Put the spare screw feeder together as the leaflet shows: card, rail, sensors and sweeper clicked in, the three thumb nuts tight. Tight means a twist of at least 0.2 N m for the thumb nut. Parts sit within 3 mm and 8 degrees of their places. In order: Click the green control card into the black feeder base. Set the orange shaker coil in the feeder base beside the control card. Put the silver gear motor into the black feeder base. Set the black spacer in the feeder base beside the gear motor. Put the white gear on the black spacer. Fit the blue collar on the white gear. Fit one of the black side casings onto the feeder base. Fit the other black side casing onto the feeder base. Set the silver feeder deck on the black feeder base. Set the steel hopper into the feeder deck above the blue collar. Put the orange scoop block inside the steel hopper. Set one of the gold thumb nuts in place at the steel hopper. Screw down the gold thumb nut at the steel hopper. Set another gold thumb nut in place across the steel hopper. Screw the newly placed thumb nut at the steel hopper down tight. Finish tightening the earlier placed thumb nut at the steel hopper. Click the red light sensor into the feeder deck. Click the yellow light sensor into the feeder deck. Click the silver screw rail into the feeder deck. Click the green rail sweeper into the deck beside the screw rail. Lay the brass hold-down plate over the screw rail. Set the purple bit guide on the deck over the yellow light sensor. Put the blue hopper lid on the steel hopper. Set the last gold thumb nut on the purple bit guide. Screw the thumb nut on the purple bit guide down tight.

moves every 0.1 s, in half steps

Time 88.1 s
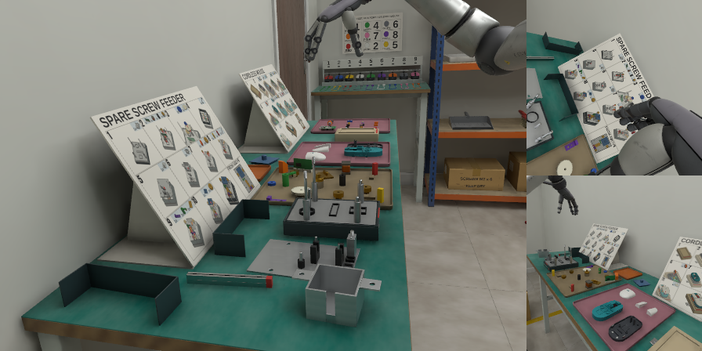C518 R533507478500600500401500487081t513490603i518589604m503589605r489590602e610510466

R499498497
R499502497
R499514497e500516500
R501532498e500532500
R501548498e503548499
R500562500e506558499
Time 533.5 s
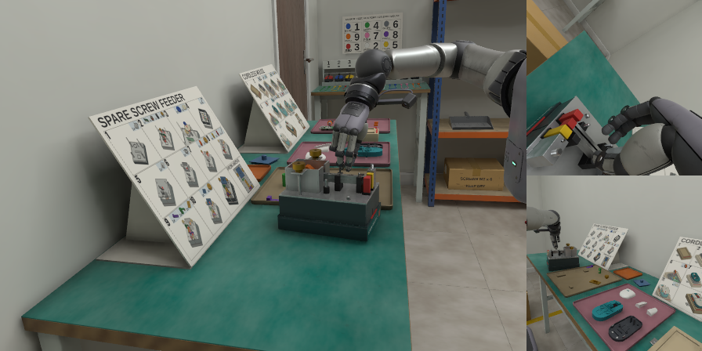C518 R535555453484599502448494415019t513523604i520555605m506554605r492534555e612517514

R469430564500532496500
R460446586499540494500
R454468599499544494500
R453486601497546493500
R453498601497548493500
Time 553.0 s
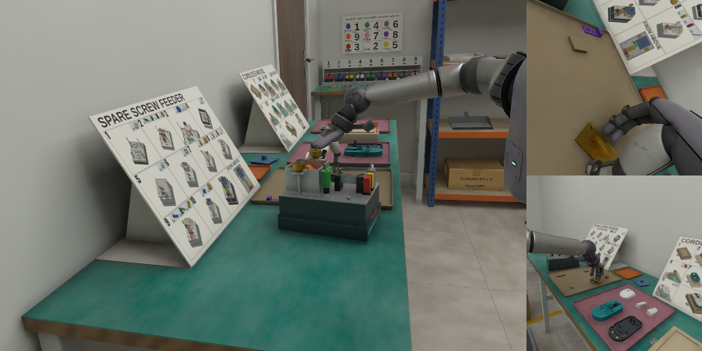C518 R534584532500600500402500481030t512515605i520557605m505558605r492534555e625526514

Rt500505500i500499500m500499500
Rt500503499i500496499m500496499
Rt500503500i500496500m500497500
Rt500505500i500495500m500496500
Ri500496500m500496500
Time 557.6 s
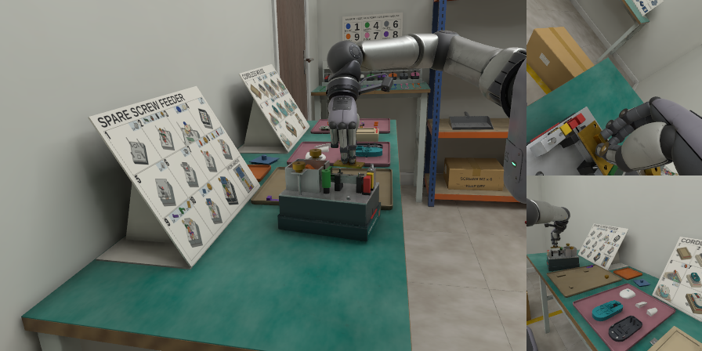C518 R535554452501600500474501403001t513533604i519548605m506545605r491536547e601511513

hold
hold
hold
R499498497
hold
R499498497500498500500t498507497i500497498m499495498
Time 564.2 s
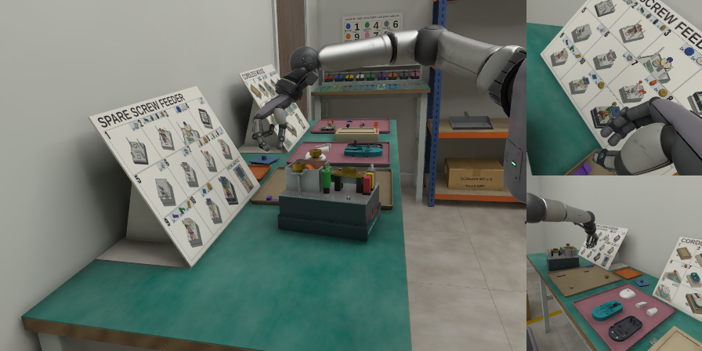C518 R499556487506595471400505496013t512526605i520551605m505552605r492534555e593507510

R479578522491550499500
R485584516491544499500
R491584511494536498500
R494576506496526500500
R499564502
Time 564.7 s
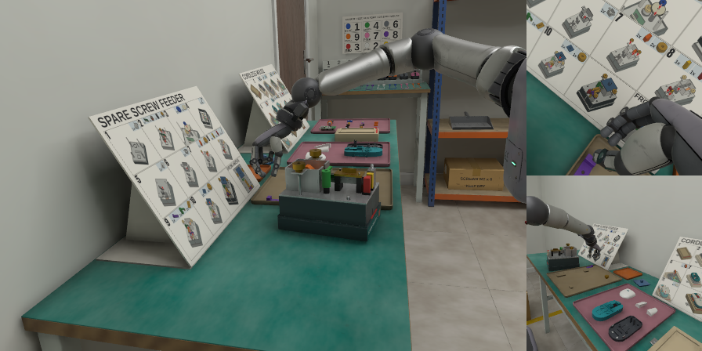C518 R496572490499594465403507522013t512526605i520551605m505552605r492534555e591509510

R500544500e494516501
R501524498
hold
hold
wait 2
Rt500499500i500503501
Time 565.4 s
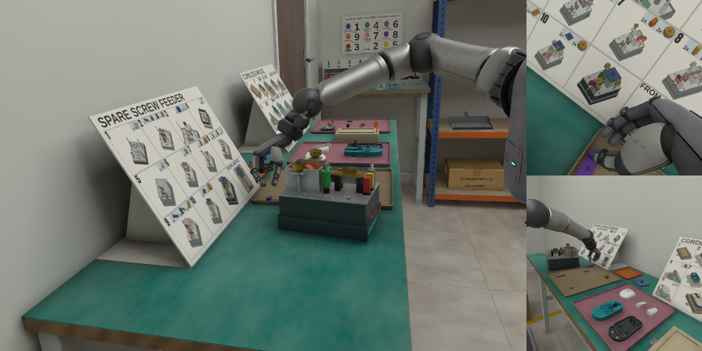C518 R496576490498594465403507524013t512526605i520551605m505552605r492534555e590511510

Rt500492501i499512502m500495497
Rt500479501i497524502m499485480
Rt501469499i495531499m500484465
Rt501471498i495526497m500492466
Ri495514496m501499480
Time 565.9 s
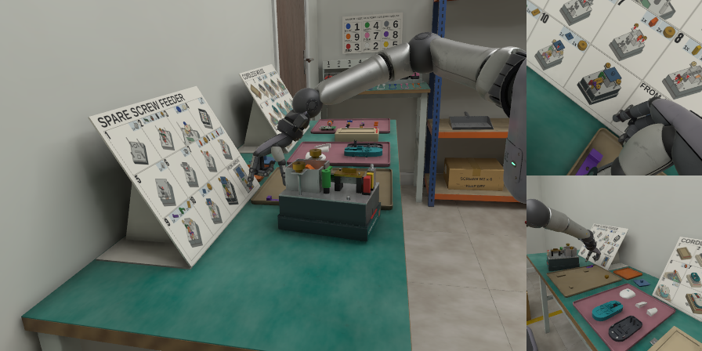C518 R496576490498594465403507524054t513494605i515586605m505536569r492534555e590511510

Ri497505498m501500493
Rt500497499m500500496
hold
hold
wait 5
R501504498t500510501i500494501
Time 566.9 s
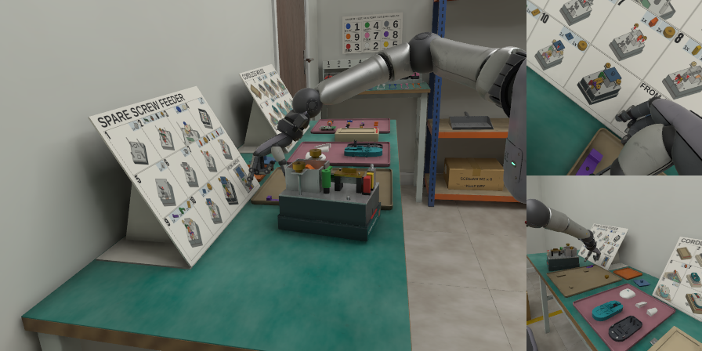C518 R496576490498594465403507524060t513490603i513587605m505536563r492534555e590511510

R501510498t500517501i500488501
R500518500i500488500
R500522500t500512500i500493499
R498524499t500514500i500493499
R498526499t500514500i500488500
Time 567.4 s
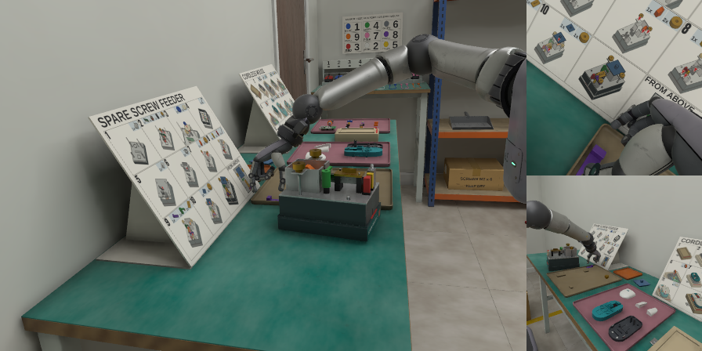C518 R496581490498594465403507524029t513512604i513571605m505536563r492534555e589512510

R500526500t500511500i500488500
R500522500t500502500i500489500
R500518500t500501500i500495500
R500514500500498500500t500498500i500499500
Rt500504499i500496499m500500498r500500499
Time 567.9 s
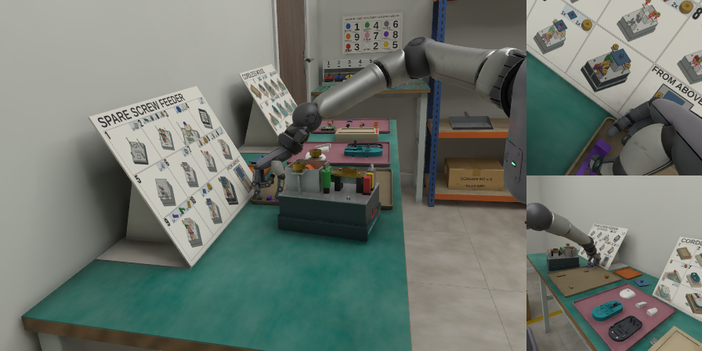C518 R495585490498594465403507523018t513518604i513560605m505536563r492534555e588514510

Rt500502500i500498500m500500499r500499500
Rt500502500i500496500r500500499
Rt500503500i500496500m500500498r500500498
Rt500504500i500495500m500500501r500500501
Ri500495500r500500501
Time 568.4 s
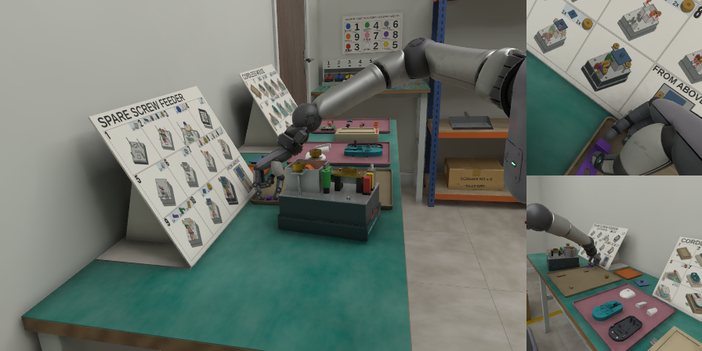C518 R495585490498594465403507523011t513522604i513555605m505536561r492534554e587514510

Rt500504500i500495500
Ri500495500
Rt500503500i501495500
Rt500504500i501495500
Ri501495500
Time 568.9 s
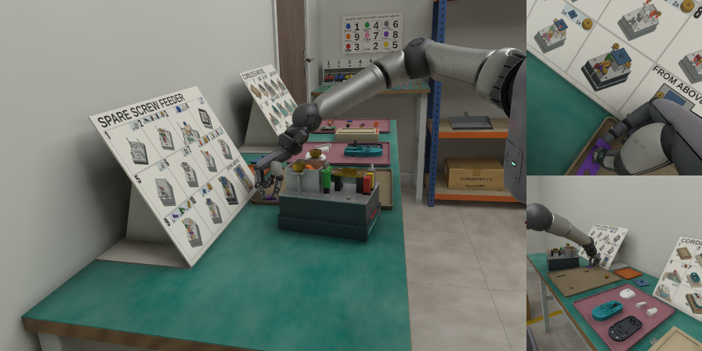C518 R495585490498594465403507523002t513527604i514547606m505536562r492534555e587514510

Rt500504500i500499500
Ri500496498m500500499
Rt500503499i501495498m500500498r500500498
Rt500505498i501493498m500500497
Rr500500497
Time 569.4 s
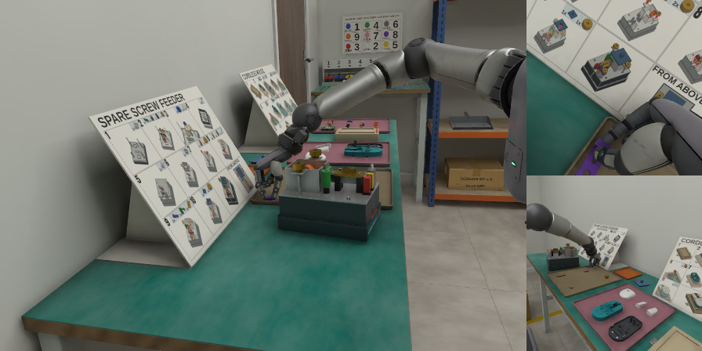C518 R495585490498594465403507523001t513528604i514546606m505536560r492534554e587514510

Rm500500498
Rt500505499m500500498
Ri501495499r500501499
hold
R501492498
R501480498
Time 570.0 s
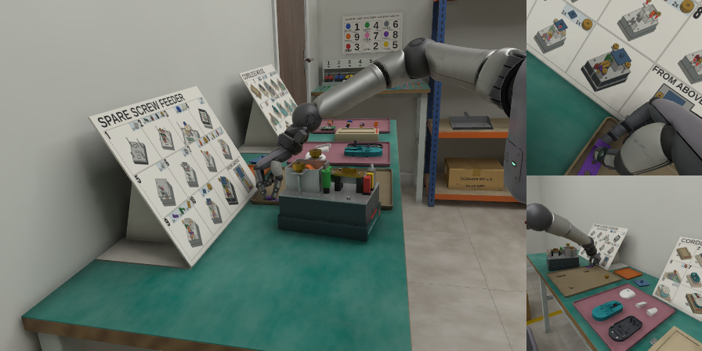C518 R495585490498594465403507523001t513528605i514546606m505536558r492535551e588514510

R502462497
R502442497502496501500
R503422495500488500500
R505400492500476500500
R511386486500464500500
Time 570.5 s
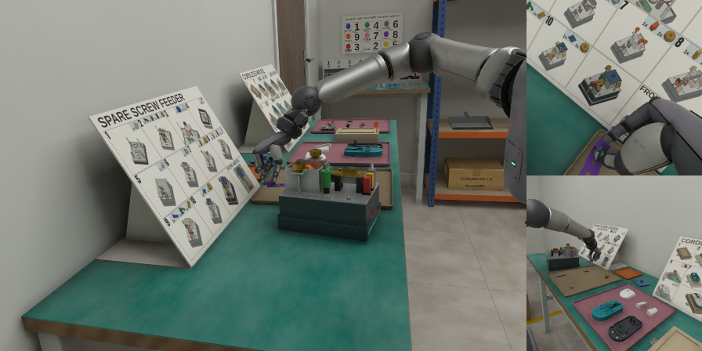C518 R496575490499594465402506519001t513528605i514546606m505536558r492535551e590511510

R517382480499454502500e517492503
R527388472499450502500e517494503
R536400466497448501500
R547418456498446499500
R556440448498446499500
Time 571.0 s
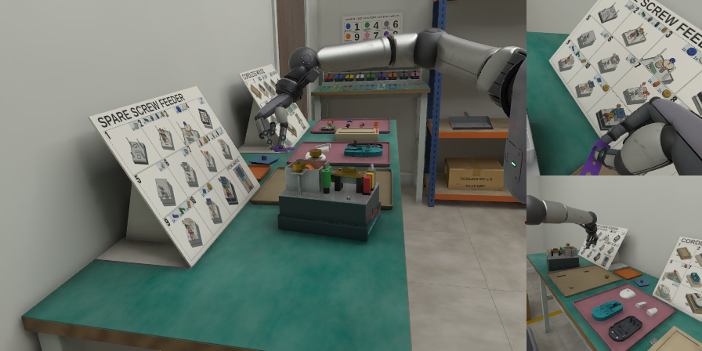C518 R501552485511594466401506484000t513528605i514546606m505536558r492535551e594509511

R563462441500448500500
R567480438499448502500
R568490437498448499500
R571496436498448499500
R572498434498448499500
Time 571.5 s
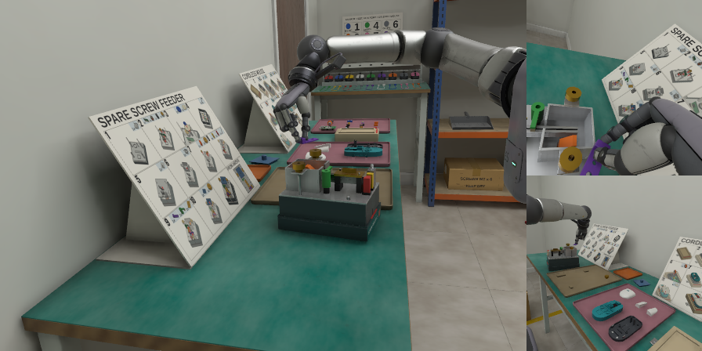C518 R515547473522593472414505450000t513528605i514546606m505536558r492535551e597509512

R573500433498448499500t502505499i500495498m500501499r500500499
R575500429498448499500
R579500427498448499500
R580502425498450499500e505510503
R582506426498454499500
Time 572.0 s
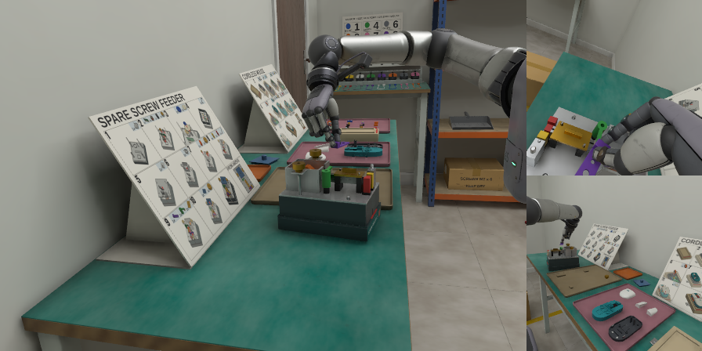C518 R529548461530593480434505425001t514528605i514546606m505537557r492535551e600510512

R572512434498462499500
R560516446500470500500
R543522461500478500500
R528524475500484500500
R514524485
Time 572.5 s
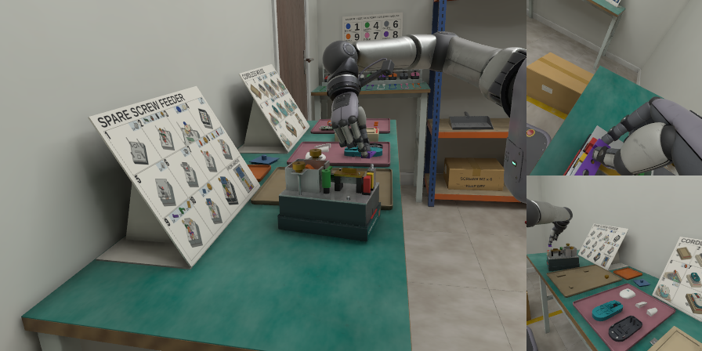C518 R542551450534593488455505411001t514528605i514546606m505537557r492535551e600511513

R505522492
R503516495
R502510497
R501504498
hold
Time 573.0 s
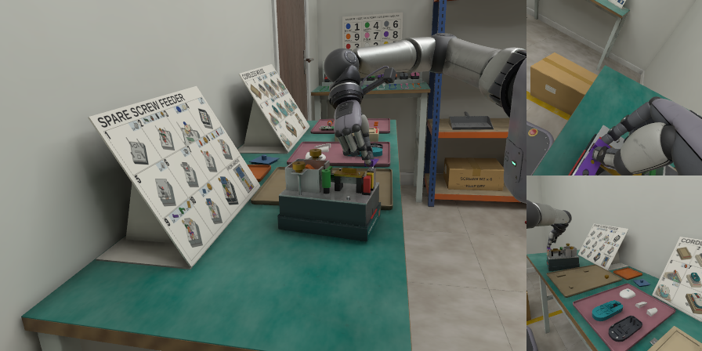C518 R543554449534593488456505410001t514528605i514546606m505537557r492535551e600512513

hold
R499500497498498499500
R498500499496492495500t500505498
R498500499493488493500
R497502501493488496500
R498504499
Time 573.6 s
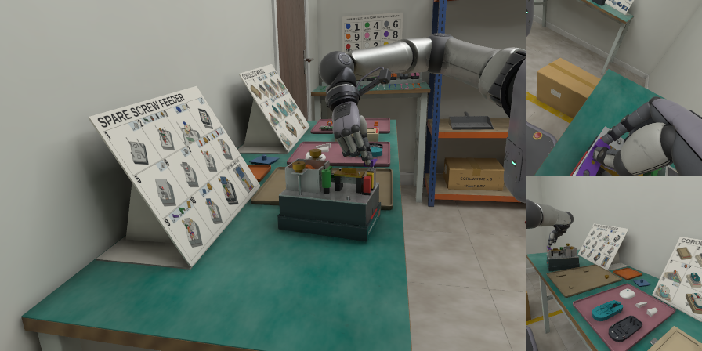C518 R543555449537592487460503408001t513528604i514546606m505537557r492535551e598512512

R500506500
R501504498
R501504498
hold
R500502496
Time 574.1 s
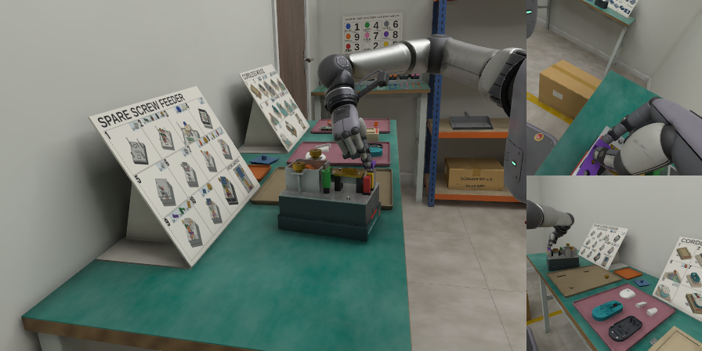C518 R543556449538592487462502407001t513528604i514546606m505537557r492535551e598513512

hold
R500500496501500498500
R502500497
R503500499
R502500501500500500500
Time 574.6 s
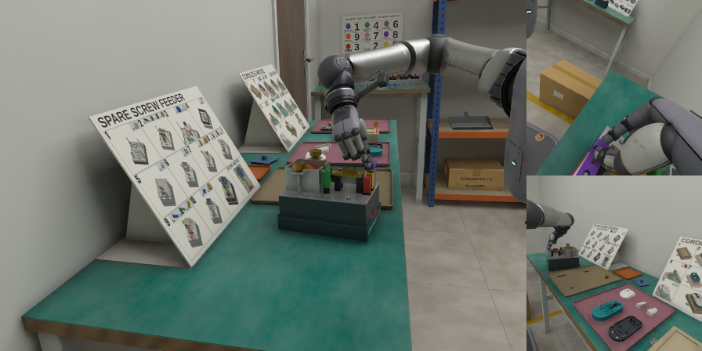C518 R543556449538591487462503407001t513528604i514546606m505537557r492535551e598512512

R499500502
R497500501
R496500500
R497500498
R499500497
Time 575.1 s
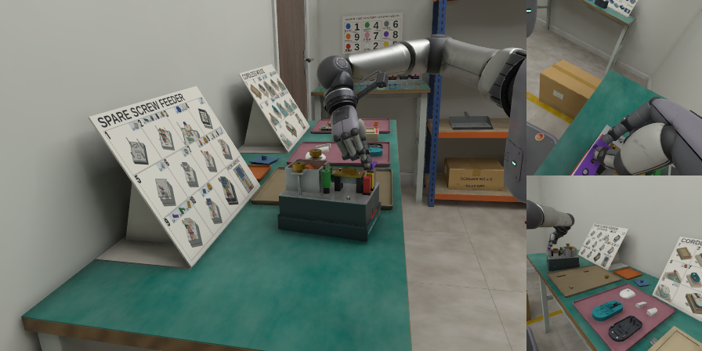C518 R543556449538591487462502407001t513528604i514546606m505537557r492535551e597513512

R502502497
R502504497
R502506497
R499508497
R499508497
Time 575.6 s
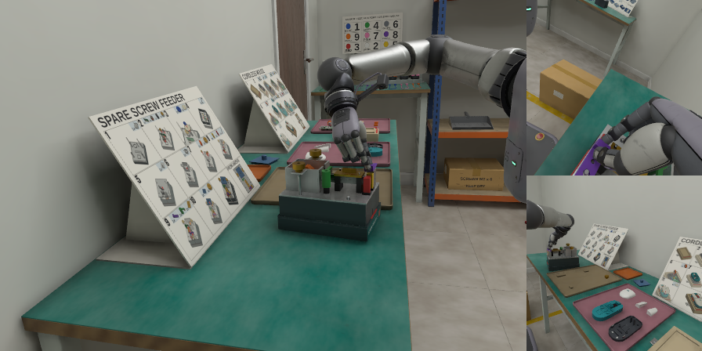C518 R543557449538591487462502407001t513528604i514546606m505537557r492535551e597513512

R499506497t499505499
hold
R501502498
hold
hold
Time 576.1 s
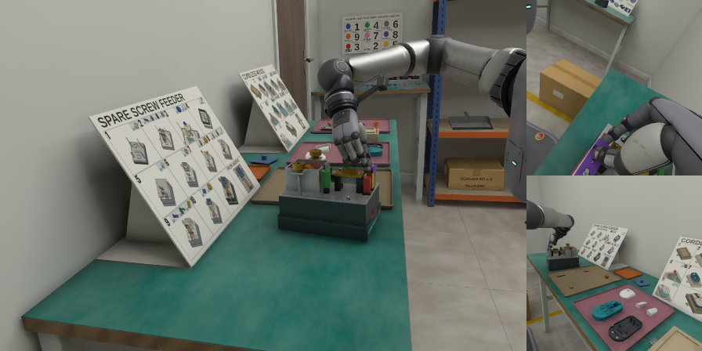C518 R543558449538592487462503407001t513528604i514546606m505537557r492535551e597513512

Rt500502499i501497499
Rt500499500i500499500
Rt500498500i500501500
Rt500497500i500503499
Rt500495500i500504499
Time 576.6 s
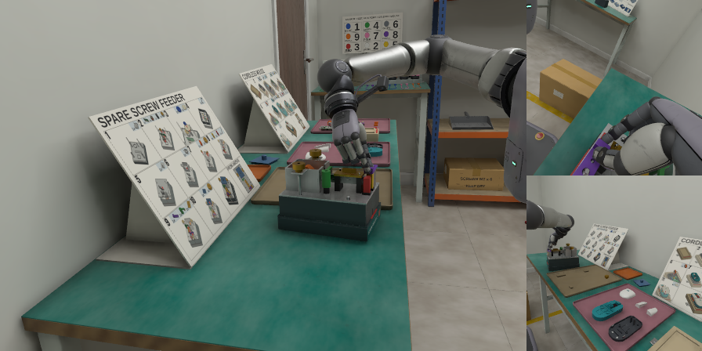C518 R543558449538592487462503407003t514527604i514547606m505537557r492535551e597513512

Rt499494500i499508499m500500501r500500501
Rt499493501i499506500m500500502r500499503
Rt498494501r500499504
R500492500t498494501m500500502
R500478500500502500500m500500502r500500502
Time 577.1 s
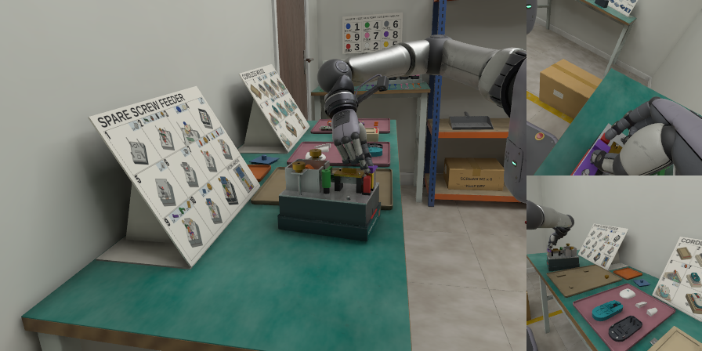C518 R543558449538591487462503407011t513522604i513554605m505537559r492534554e597513512

R492460505501506503500t498495501
R480444513501514506500t500503500m500500502r500500501
R459442531503522507500t501506500
R435452551504532509500
R416468565507540511500t500504500m500500501
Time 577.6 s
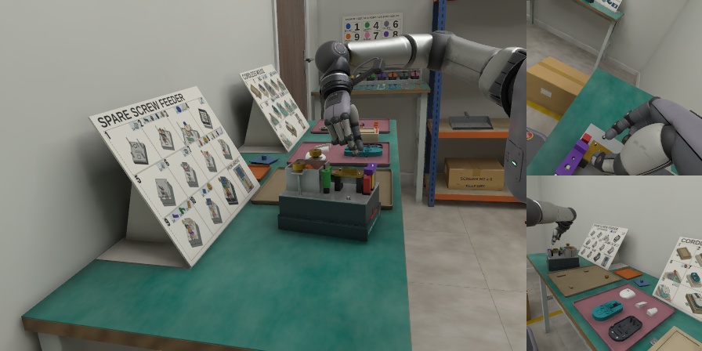C518 R537549454533593484453502412010t513523605i513554605m505537561r492534555e599510512

R409484570509546513500
R409494570510548514500e494500498
R412498568510548514500
R416500565512548515500
R418502562513548513500
